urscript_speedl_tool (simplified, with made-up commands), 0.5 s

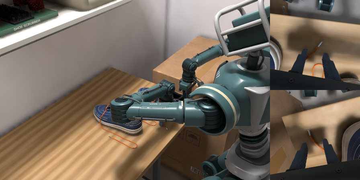R 262 886 1172, 1 100 0, -61 1 -79, 36. L 121 889 985, -2 100 0, -69 -1 -72, 36. Base. Camera 919, -2 57 82, 100 3 0

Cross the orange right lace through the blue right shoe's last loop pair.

right: speedl(in_tool([0.000, -0.003, 0.012, 0.00, 0.00, -0.09]), a=5)
right: rq_move(211)
left: speedl(in_tool([-0.002, -0.002, 0.011, 0.01, 0.02, 0.34]), a=5)
left: rq_move(226)
set_base([0.000, 0.000, 0.000])
